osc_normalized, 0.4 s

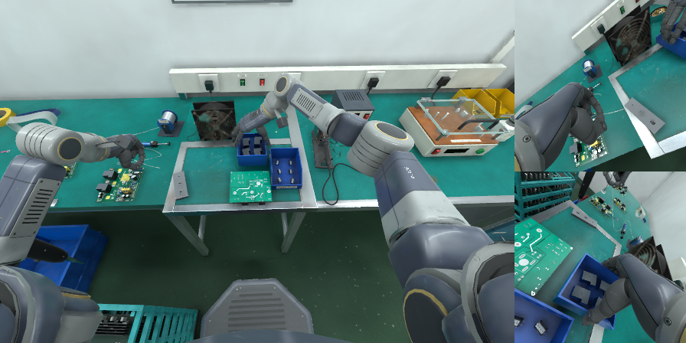R 619 -3 67, 0 0 -100, 0 100 0, 96, tips 15 -14 122, 21 108 124, 4 104 126, -13 103 122, -28 100 104. L 487 327 133, 0 -9 -100, -100 -1 0, 0, tips 18 -40 107, 19 -50 108, 7 -45 64, -10 -42 57, -22 -41 52. Base. Head -2 54. Camera 107 -2 606, 58 -2 -81, -4 -100 0

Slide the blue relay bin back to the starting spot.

[-0.016, 0.006, 0.022, 0.000, 0.000, 0.000, -0.87, -0.009, -0.008, 0.000, 0.000, 0.000, 0.000, 0.000, 0.000, 0.000, 0.000, 0.000, 0.000, 0.000, 0.000, 0.000, 0.000, 0.000, 0.000, 0.000, 0.000, 0.000, 1.00, 0.000, 0.000, 0.000, 0.000, 0.000, 0.000, 0.000, 0.000, 0.000, 0.000, 0.000, 0.000, 0.000, 0.000, 0.000, 0.000, 0.000, 0.000, 0.000, 0.000]
